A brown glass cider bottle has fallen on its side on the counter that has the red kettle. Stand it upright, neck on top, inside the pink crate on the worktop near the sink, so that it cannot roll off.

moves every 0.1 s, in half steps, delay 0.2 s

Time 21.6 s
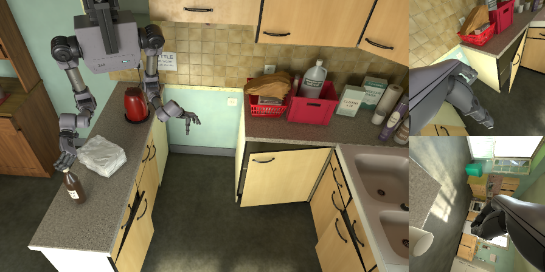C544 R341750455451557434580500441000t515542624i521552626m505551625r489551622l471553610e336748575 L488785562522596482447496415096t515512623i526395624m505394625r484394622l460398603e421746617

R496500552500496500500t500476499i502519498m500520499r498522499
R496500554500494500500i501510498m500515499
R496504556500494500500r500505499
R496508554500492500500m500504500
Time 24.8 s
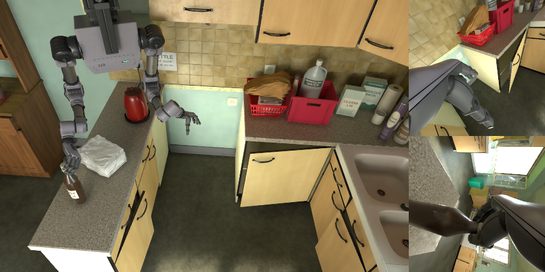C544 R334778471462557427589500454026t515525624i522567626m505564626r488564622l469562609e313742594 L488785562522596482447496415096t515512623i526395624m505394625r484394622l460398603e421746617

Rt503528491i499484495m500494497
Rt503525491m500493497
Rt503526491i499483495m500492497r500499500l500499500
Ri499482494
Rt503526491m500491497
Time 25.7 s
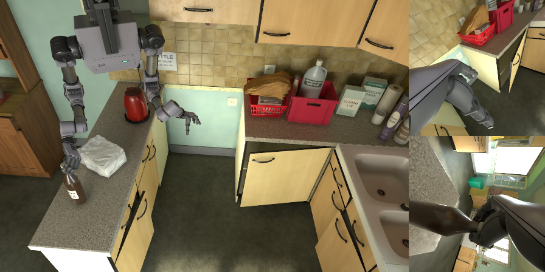C544 R334778471462557427589500454022t515528624i522566626m505564625r488560622l469560609e313742594 L488785562522596482447496415096t515512623i526395624m505394625r484394622l460398603e421746617

R500494502t504534485i498477491m500489495r500494498
R500490500r500495498
R500484500
R502480498
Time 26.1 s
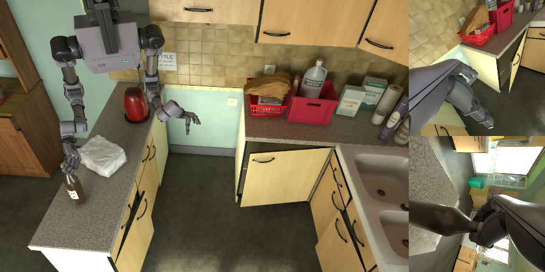C544 R334778471462558427589500454022t515529624i522566626m505564625r488558621l469560609e313742594 L488785562522596482447496415096t515512623i526395624m505394625r484394622l460398603e421746617

hold
hold
R500486500
hold
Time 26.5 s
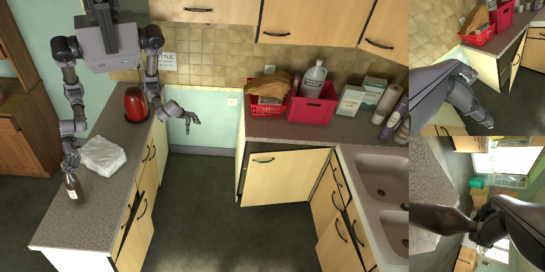C544 R334776471462558427589500454022t516529624i522566626m505564625r488557621l469560609e313742594 L488785562522596482447496415096t515512623i526395624m505394625r484394622l460398603e421746617

R500490500
R502494500
R502480500
R502464498500498500500
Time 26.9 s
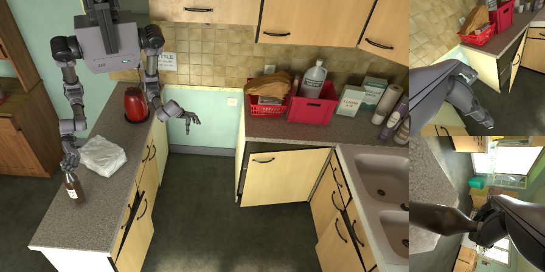C544 R334775471462557427589500454022t516529624i522566626m505564625r488557621l469560609e313742594 L488785562522596482447496415096t515512623i526395624m505394625r484394622l460398603e421746617

R502452491500494500500r500498500
R505442487498492500500
R511430477498490500500
R516422470500486500500
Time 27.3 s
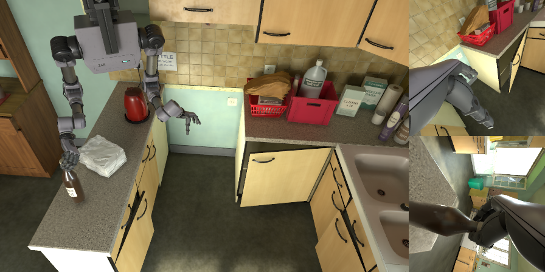C544 R334768470464558426590500457022t516529624i522566626m505564625r488558621l469560609e310742592 L488785562522596482447496415096t515512623i526395624m505394625r484394622l460398603e421746617

R519412459500482500500
R523408450500482500500
R528408442498482498500
R529410440498482498500
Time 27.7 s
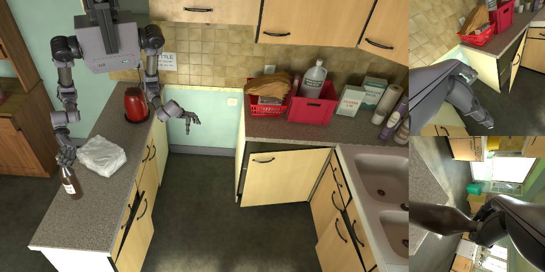C544 R338752463472558423594501467022t516529624i522566626m505564625r488558622l469560609e303743577 L488785562522596482447496415096t515512623i526395624m505394625r484394622l460398603e421746617

R530410436500480500500
R530416436500482500500t502533485m500489495r500499499
R529424440500484500500
R527434447500486498500
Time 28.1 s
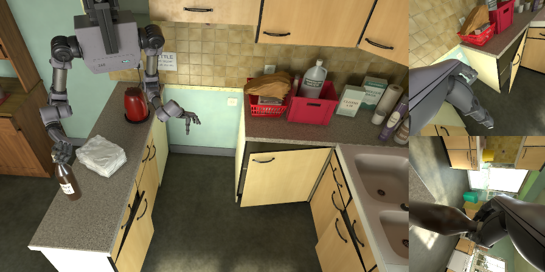C544 R345734450483558420598501480022t516529624i522567626m505564625r488557621l469560609e300742553 L488785562522596482447496415096t515512623i526395624m505394625r484394622l460398603e421746617

R524442453498488498500t502533486r500497499
R520452461498490500500
R517462467500492500500
R513468475500494498500
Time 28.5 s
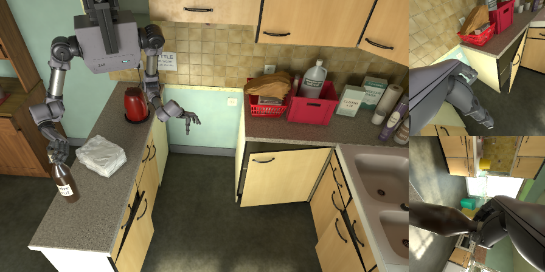C544 R350722439491557419599500489022t516529624i522566626m505564625r488557621l469560609e304739536 L488785562522596482447496415096t515512623i526395624m505394625r484394622l460398603e421746617

R505480487
R503488495498498500500
R500494500
hold
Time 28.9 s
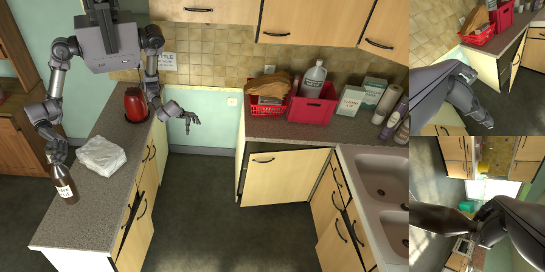C544 R353718434495558418600500493022t516529624i522566626m505564625r488557621l469560609e306737531 L488785562522596482447496415096t515512623i526395624m505394625r484394622l460398603e421746617

hold
hold
hold
hold
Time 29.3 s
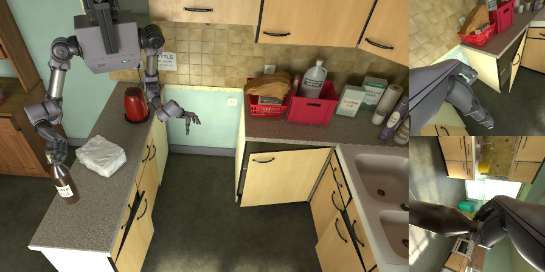C544 R353718435495557418600500493022t516529624i522566626m505564625r488557621l469560609e306737531 L488785562522596482447496415096t515512623i526395624m505394625r484394622l460398603e421746617

R500492498
hold
R500494500
hold
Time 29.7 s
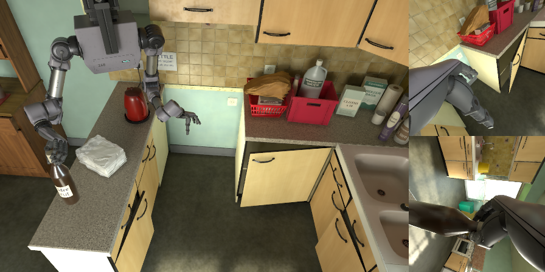C544 R353717434495557418600500493022t516529624i522566626m505564625r488557621l469560609e306737531 L488785562522596482447496415096t515512623i526395624m505394625r484394622l460398603e421746617

Rt501533486i498476491r500499500 B501500501
B503500505
B506500510
B510499516
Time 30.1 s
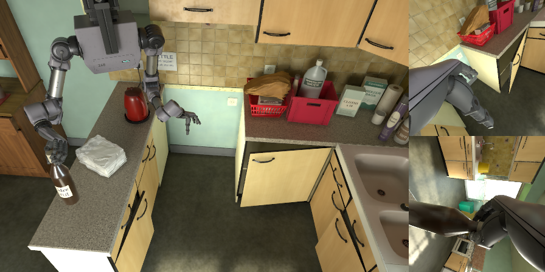C544 R353718434495557418600500494022t515529624i522566626m505564625r488558622l469560609e306737530 L488785562522596482448496415096t515512623i526395624m505394625r484394622l460398603e421746617

Rm500488495r500499499l500498500 B514499521
B518499526
B521499532
Rr500496499 B524499537
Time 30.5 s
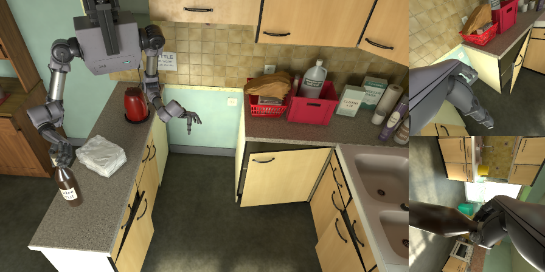C544 R363718428499557418600500499022t515529624i522566626m505564625r488558622l469559609e312737521 L491785564523596483452496412096t515512623i526395624m505394625r484394622l460398603e421746614

B527499542
B530500547
Rr500499500 B533500551
B536500556
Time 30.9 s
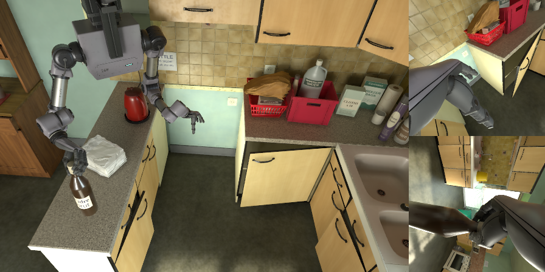C544 R385718417508557418600500510022t515529624i522566626m505564625r488558622l469559609e325737502 L497785566525596485462496408096t515512623i526395624m505394625r484394622l460398603e422746608

B539499560
B541499563
B543500567
B545500570
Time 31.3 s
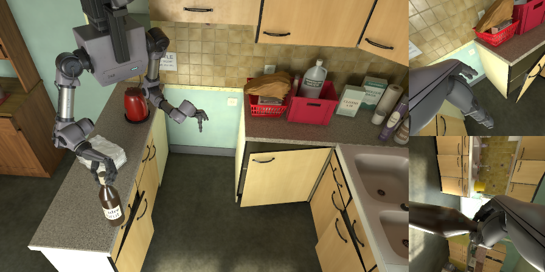C544 R420718406522557421596500527022t515529624i522566626m505564625r488558622l469559609e348737479 L506785572527596490478496402096t515512623i526395624m505394625r484394622l460398603e425746600

B549500575
B551500578
B552500581
B552500581
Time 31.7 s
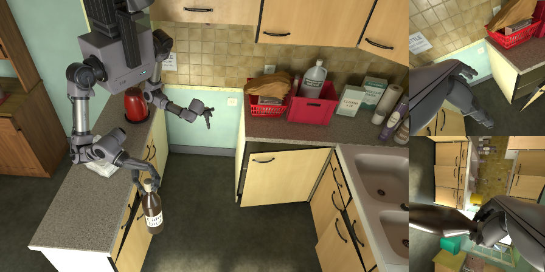C544 R466718400538557427589500546022t514529624i522566626m505564625r488558622l469559609e381737456 L515785580528596496499496400096t515512623i526395624m505394625r484394622l460398603e430746591

Rt503533486r500500499 B554501584
B555501584
B557501588
Rr500496499 B557500588
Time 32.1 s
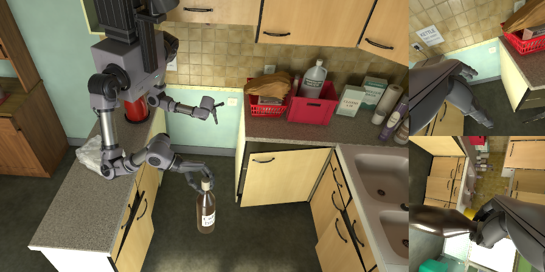C544 R519718406554557438575500566022t514529624i522566626m505564625r488558622l470558609e424737439 L523785592529596502523495403096t515512623i526395624m505394625r484394622l460398603e438746582

B557501588
B556501587
Rt503533486r500501500l500501500 B557501589
B556500587
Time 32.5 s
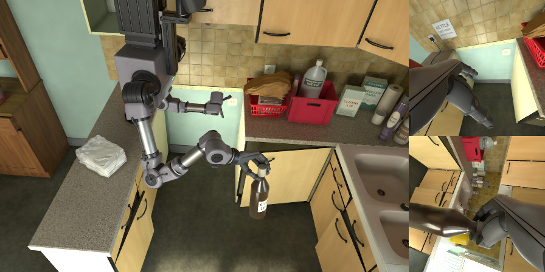C544 R573718426568557455555500583022t515529624i522566626m505564625r488557621l470558609e472737433 L528785607527596510548496412096t515512623i526395624m505394625r484394622l460398603e449746575

B556500586
R500494500r500498499l500499500 B556501587
B556501586
B553501582
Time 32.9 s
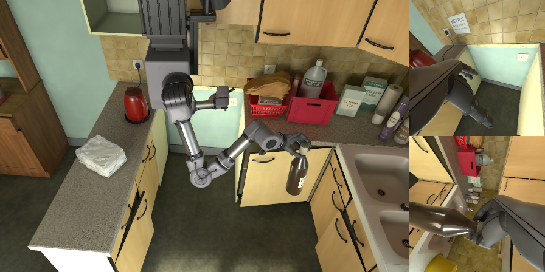C544 R619718458578557474532500595022t515529624i522566626m505564625r488558621l469559609e520737440 L530785622524596516569495428096t515512623i526395624m505394625r484394622l460398603e461746571

B552500580
B551500579
B550500577
B547500572
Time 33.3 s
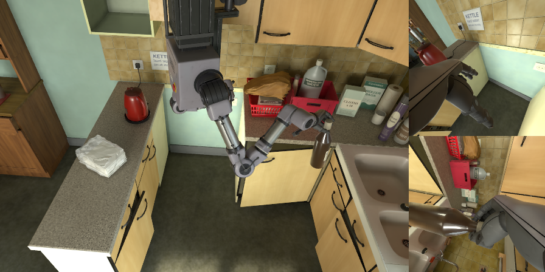C544 R654718499582557493508500600022t515529624i522566626m505564625r488557621l470558609e561737457 L527785636519596522584496446096t515512623i526395624m505394625r484394622l460398603e473746570

B545500570
Rl500501500 B542500565
B539500561
B538499559
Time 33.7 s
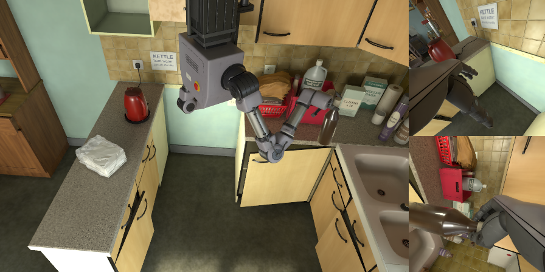C544 R675717541581557511487500599022t515529624i522566626m505564625r488557621l470558609e593737479 L523785648514596525594495465096t515512623i526395624m505394625r484394622l460398603e483746572

B535499554
B532499549
B529499544
B525499539
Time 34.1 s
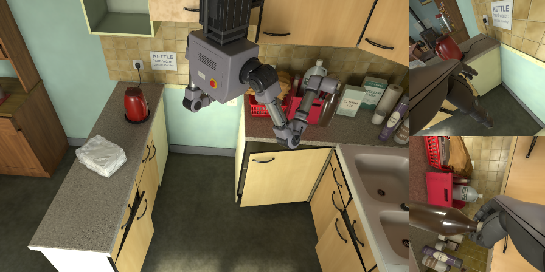C544 R685718577578557524470500595022t515529624i522566626m505564625r488557621l469559609e614737501 L517785657509596527598496482096t515512623i526395624m505394625r484394622l460398603e491746574

B522499535
B519500530
B516500524
B512499519
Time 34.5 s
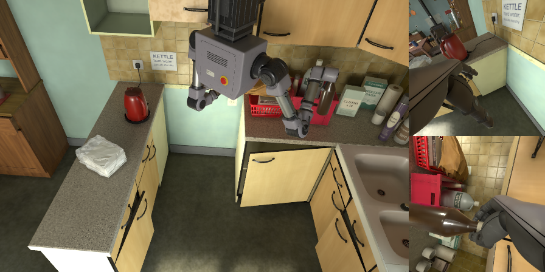C544 R689718601575557533460500591022t515529624i522566626m505564625r488557621l469559609e626737516 L512785662506596528600496493096t515512623i526395624m505394625r484394622l460398603e495746577

B509499514
B505500508
hold
hold
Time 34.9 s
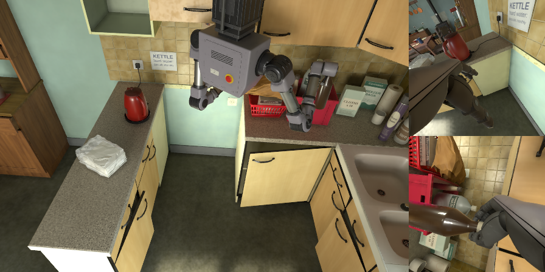C544 R689718612573557537455500589022t515529624i522566626m505564625r488557621l469559609e630737523 L510785664505596528600496498096t515512623i526395624m505394625r484394622l460398603e497746578

hold
hold
hold
R500494510500494500500
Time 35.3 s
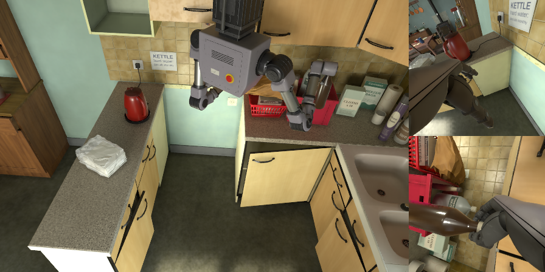C544 R689718613573557537455500589022t515529624i522566626m505564625r488557621l469559609e630737523 L510785664505596528600496498096t515512623i526395624m505394625r484394622l460398603e497746578

R499492523500486500500
R499490533500480500500
R499490541502474500500
R499492549502470500500
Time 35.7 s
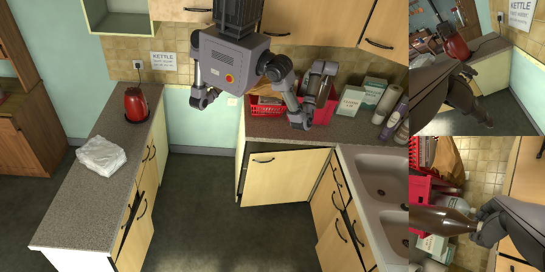C544 R689717616570558542449500586022t515529624i522566626m505564625r488557621l469559609e632736526 L510785664505596528600496498096t515512623i526395624m505394625r484394622l460398603e497746578

R501494557500466500500
R500494564500462500500
R500494564500460500500
R500492564502462500500
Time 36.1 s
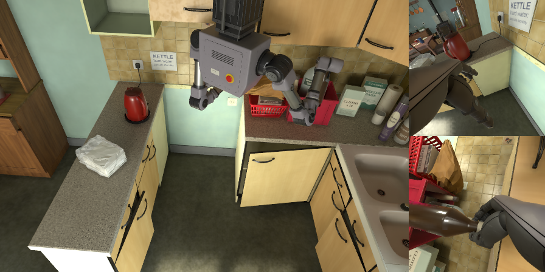C544 R688717628559558556431500572022t515529624i522566626m505564625r488557621l469559609e637732536 L510785664504596528600496498096t515512623i526395624m505394625r484394622l460398603e497746578

R502492561502464500500
R500494555500466500500
R499496551500468498500
R500496545500474498500
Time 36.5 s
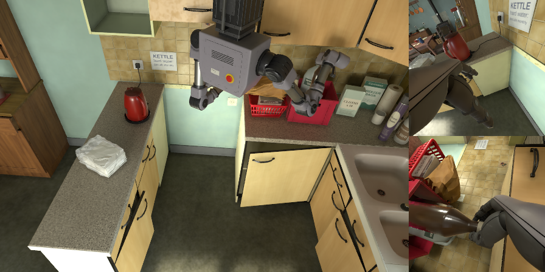C544 R688717641542557571414500551022t515529624i522566626m505564625r488557621l469559609e641726549 L510785664504596528600496498096t515512623i526395624m505394625r484394622l460398603e497746578

R501504539500478500500
R500522529500482500500
R501544520500488500500t502533487r500499500l500499500
R500566510500494500500
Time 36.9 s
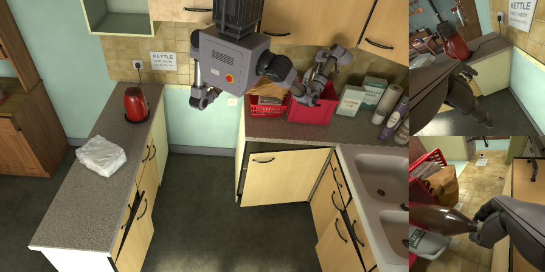C544 R687719651528557577406500534021t515529624i522566626m505564625r488557621l469559609e643720559 L510785664505596528600496498096t515512623i526395624m505394625r484394622l460398603e497746578

R502582502
R502596498r500501500
R500602500
R500602500
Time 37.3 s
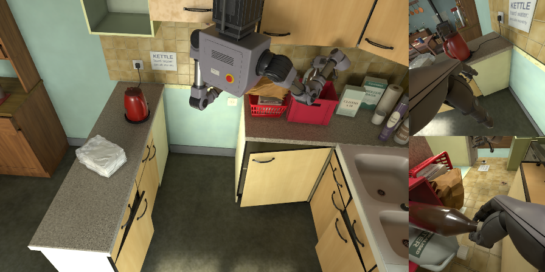C544 R687735653524558578404500530022t515528624i522566626m505564625r488557621l470558609e640723559 L510785664505596528600496498096t515512623i526395624m505394625r484394622l460398603e497746578

R502602500t502533486r500498499l500501500
R502596498
R502586500
R502570500
